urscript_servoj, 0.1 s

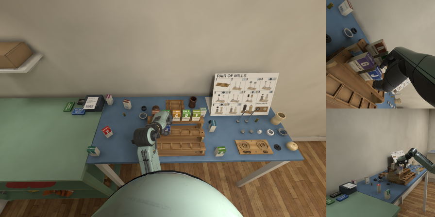R joints -19 -4 133 -34 -83 -4, 531 14 170, 21 -47 -86, 98 8 19, 31, tips 20 21 148, 20 91 150, 8 52 89, -13 48 79. Torso joints 722. Base. Head 5 50. Camera 106 6 837, 64 5 -77, 8 -100 0
servoj([-0.3258, -0.0689, 2.3207, -0.5905, -1.4556, -0.0687])
rq_move(185)
set_thumb([0.020, 0.021, 0.148])
set_index([0.020, 0.091, 0.150])
set_middle([0.008, 0.052, 0.089])
set_ring([-0.013, 0.048, 0.079])
set_torso([0.722])
set_base([0.000, 0.000, 0.0000])
set_head([0.0798, 0.8787])

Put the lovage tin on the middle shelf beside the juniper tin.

servoj([-0.3344, -0.0289, 2.3807, -0.5868, -1.5437, -0.1131])
set_index([0.019, 0.091, 0.150])
set_base([0.000, 0.000, 0.0001])
